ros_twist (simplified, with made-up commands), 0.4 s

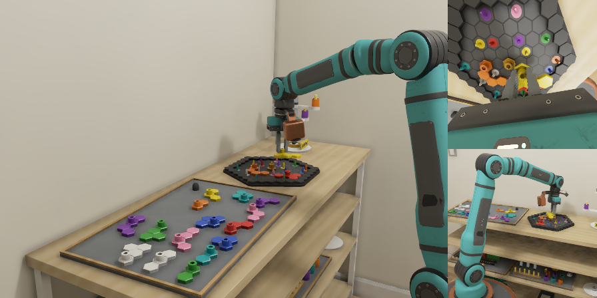R 516 -510 89, 0 1 -100, -94 -33 -1, 18. Camera 433 1058 511, 18 -95 -26, -98 -19 0

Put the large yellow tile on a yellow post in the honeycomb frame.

twist: {linear: {x: -0.012, y: -0.041, z: -0.025}, angular: {x: -0.01, y: 0.00, z: 0.01}}
gripper: {position: 0.000}
